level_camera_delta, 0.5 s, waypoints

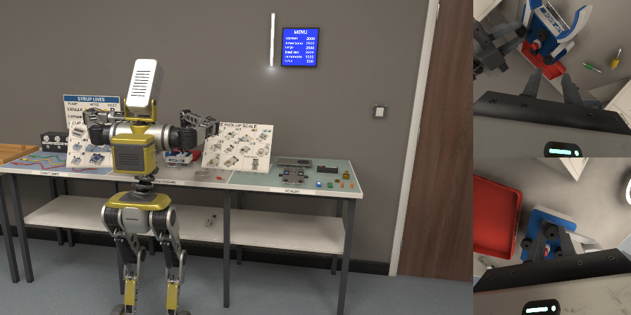R -305 614 2233, 0 100 1, 40 1 -92, 25. L -450 552 2178, 32 75 59, -87 48 -14, 39. Base. Camera 1591, 0 29 96, 100 -1 0

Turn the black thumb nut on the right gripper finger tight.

R501500500499525500514 L500500500500500500500 B500500500
